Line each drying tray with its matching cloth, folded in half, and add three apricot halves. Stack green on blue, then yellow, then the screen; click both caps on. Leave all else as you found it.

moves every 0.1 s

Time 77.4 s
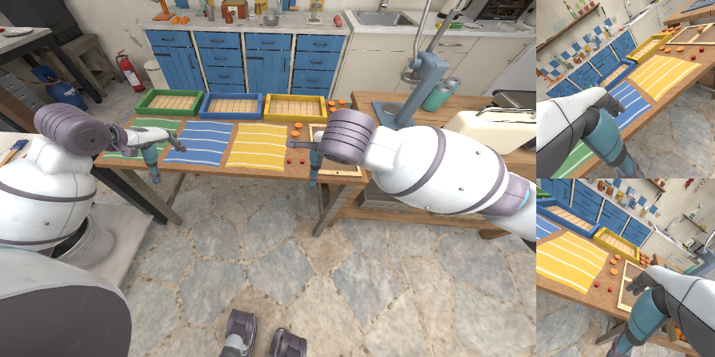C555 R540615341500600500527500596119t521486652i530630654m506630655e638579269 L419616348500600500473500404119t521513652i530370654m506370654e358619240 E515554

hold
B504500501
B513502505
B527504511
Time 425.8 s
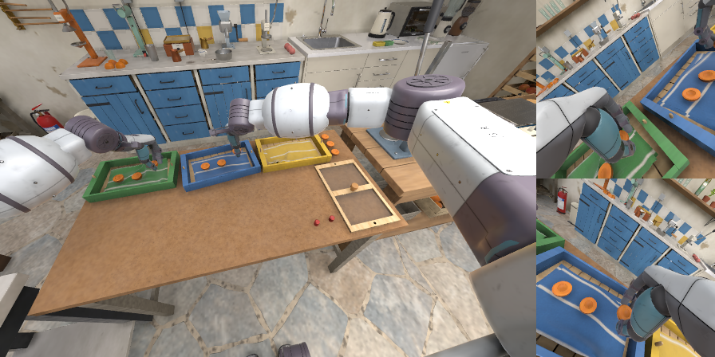C551 R467634400500600500468500595030t521532654i530584655m505583654e585553341 L385634383500600500500500400022t522467654i530431654m505418654e345572249 E488550

R493516497e492506501 L491516500500499500500
R496515498 L496515500
R499513500 L499513500
R500514499 L500513499
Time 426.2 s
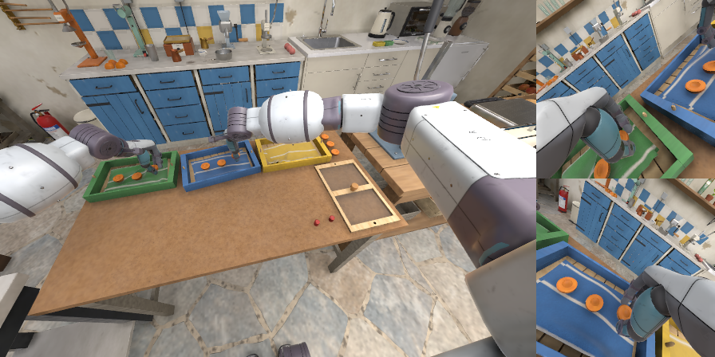C551 R465640400500600500467500594030t521532654i530584655m505583654e582556341 L383640383500600500500500400022t522467654i530431654m505418654e346575248 E488550

R501513500 L501512500
R501511500 L500512500
R501508500 L500508500
R500505500 L500505500
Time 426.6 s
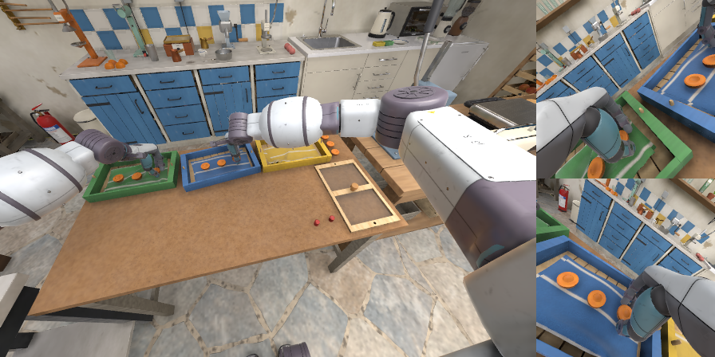C551 R465644399500600500467500594030t521532654i530584655m505583654e582559341 L383644383500600500500500400022t522467654i530431654m505418654e346576248 E488550

hold
hold
hold
Rt500503500i499498500 Lt499497499m500502500
Rt500501500i500499500 Lt500499500m500501500
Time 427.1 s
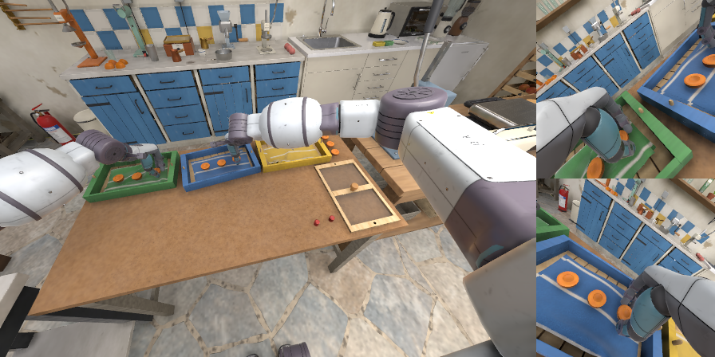C551 R465645399500600500467500594031t521532654i530584655m505583654e581559341 L383644383500600500500500400022t522467654i530431654m505418655e347577248 E488550

Rt500499500i500501500m500501500 Lt500501500i500499500m500499500
hold
Rt500499500i500501500m500502500 Lt500501500i500498500m500499500
Rt500499500i500501500 Lt500501500i500498500m500499500
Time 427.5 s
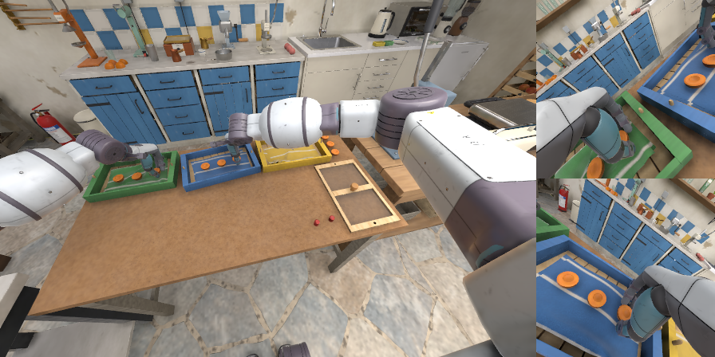C551 R465645399500600500467500594033t521531654i530585655m505584654e581559341 L383644383500600500500500400025t522468654i530430654m505417655e347577248 E488550

Rt500497500i500503500m500503500 Lt500503500i500497500m500497500
Rt500494500i500506500m500506500 Lt500506500i500491501m500494500
Rt500492500i500508500m500508500 Lt500508500i500485501m500491500
Ri500505500 Lt500509499i500481500m500490499
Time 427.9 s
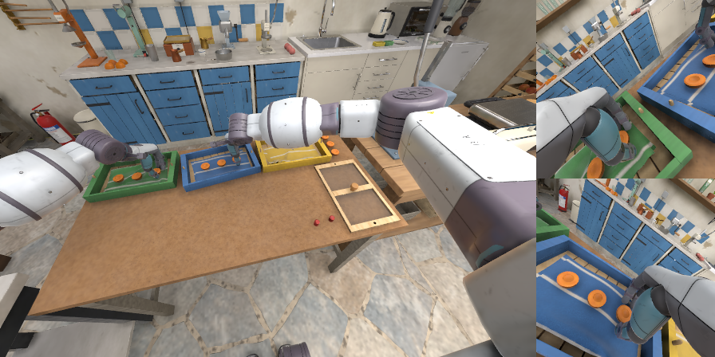C551 R465645399500600500467500594045t521525654i530591655m505590654e581559341 L383644383500600500500500400038t521474654i530420655m505410655e347577248 E488550

Rt500497500 Lt500505500m500494500
Lt500501500m501498500
Lm501501500
Lm500502500
Lt500499500
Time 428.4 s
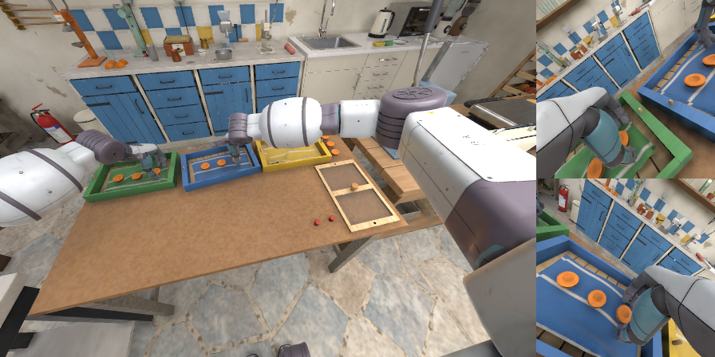C551 R465645399500600500467500594050t521522654i530593655m505593654e581559341 L383644383500600500500500400051t521478653i530407654m506406655e347577248 E488550

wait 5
R500498500 L500499500
R500496500 L500496500
R500491500 L500491500
R500487500e501490501 L499486500
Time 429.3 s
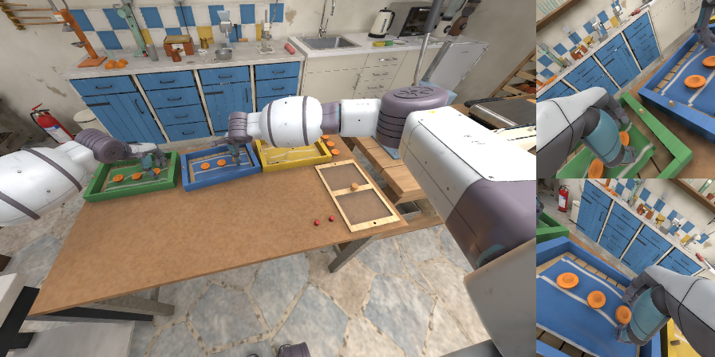C551 R465643399500600500467500594050t521522654i530593655m505593654e582559341 L383643383500600500500500400050t521477653i530407654m506406655e346576248 E488550

R501482500e503487501 L499482500
R503479501e505487501 L499480500
R509478501e510488499 L498480500e496490500
R514476502e515486498 L496479501500499500500
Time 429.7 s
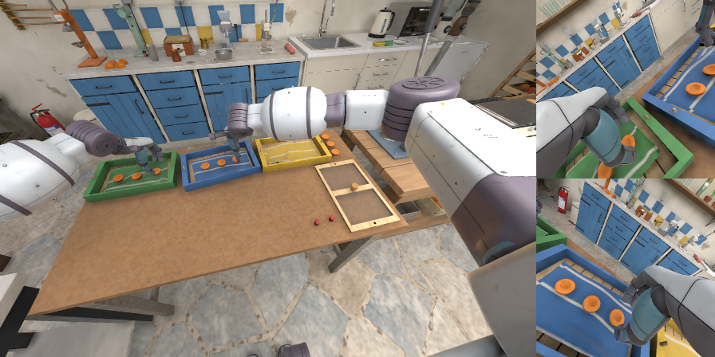C551 R467635400500600500467500594050t521522654i530593655m505593654e584554341 L383635382500600500500500400050t521477653i530407654m506406655e345573248 E488550

R522475503500501500500e521485496 L494478502
R529478503e526486494 L494483502
R537484504e533489491 L491487503500499500500
R544491505499501500500e537493488 L488492504500498500500
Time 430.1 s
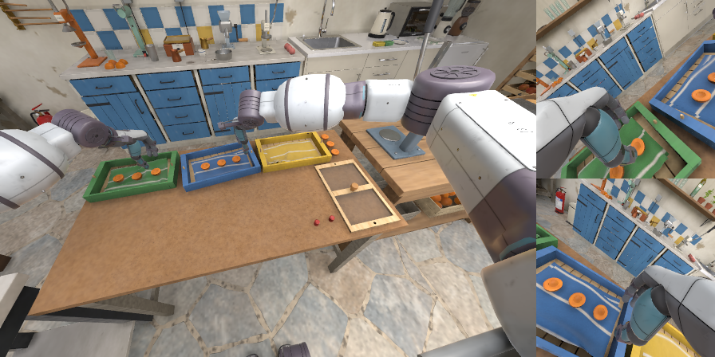C551 R477627401500600501468499595050t521522654i530593655m505593654e594548339 L380628384500600500501500400050t521477653i530407654m506406655e344570248 E488550

R551498507499502500500e541496485 L486498504499498500500
R554499507500503500500e543497482 L486499504500498500500
R555501507e541498481 L486501504500498500500
R555502506500502500500e539498480 L485501504500498500500
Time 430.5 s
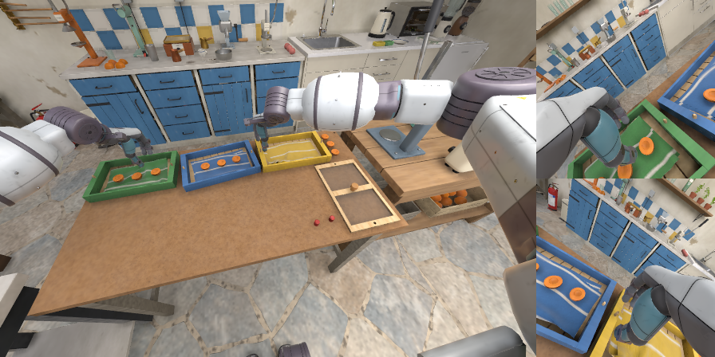C551 R498626403500600501471499596050t521522654i530593655m505593654e611547332 L374627385500600500504500400050t521477653i530407654m506406655e344569248 E488550

R555502506499502500500e538497479 L485501504500498500500
R555502506499502500500e538497477 L485501504
R555501507500502500500e535498477 L486501504500498500500
R555501507500503500500e534498476 L485500504
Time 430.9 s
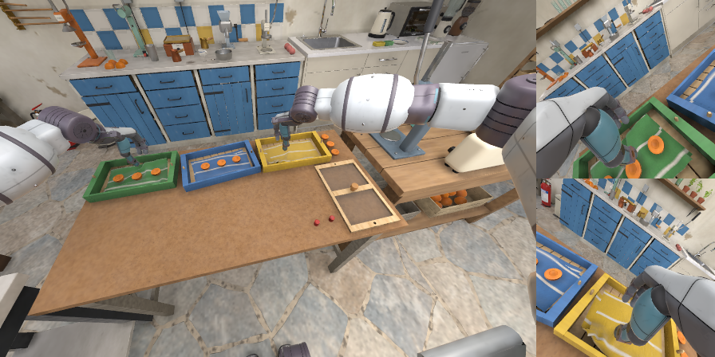C551 R520627406500600500473500596050t521522654i530593655m505593654e626546323 L369628387500600500507500400050t521477653i530407654m506406655e344569249 E488550

R555502506e532498476 L485501504500498500500
R555502506500502500500e529499476 L485500504500498500500
R555501507500502500500e527499476 L486500504500498500500
R555501507500503500500e526497476 L486500504500498500500
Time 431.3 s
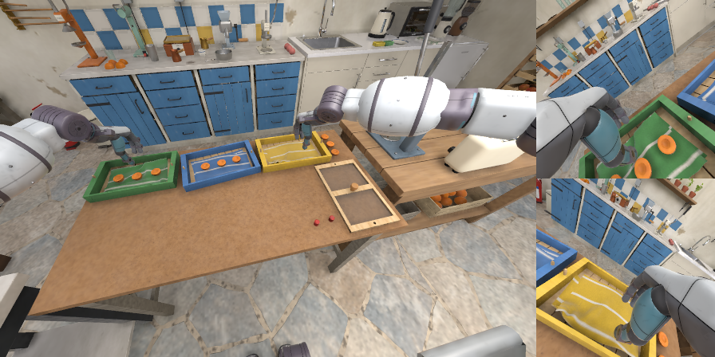C551 R542627408500600500476500597050t521522654i530593655m505593654e638546313 L363628389501600500509500400050t521477653i530407654m506406655e345569250 E488550

R555502506e524497477 L485503504
R554501506500502500500e523498476 L485501505500498501500
R553501507500502500500e520498478 L484499505501498501500
R551504506500502500500 L484500504501498500500
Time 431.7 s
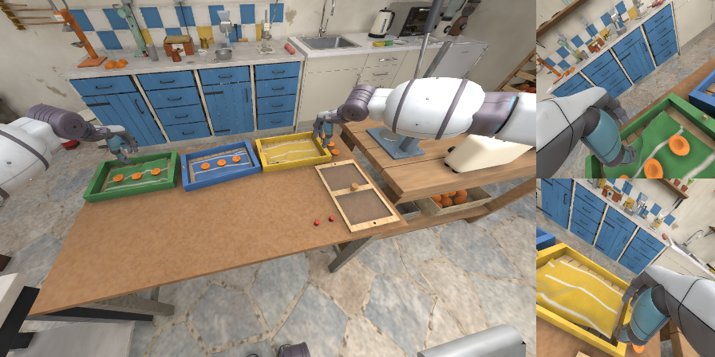C551 R564628411499600500479500598050t521522654i530593655m505593654e647544303 L357628391500600500512500401050t521477653i530407654m506406655e345569251 E488550

R543509505500502499500 L480503504500498500500
R533510504 L477500506500497500500
R523516503 L474500508500496500500
R519519502 L473501508500496500500
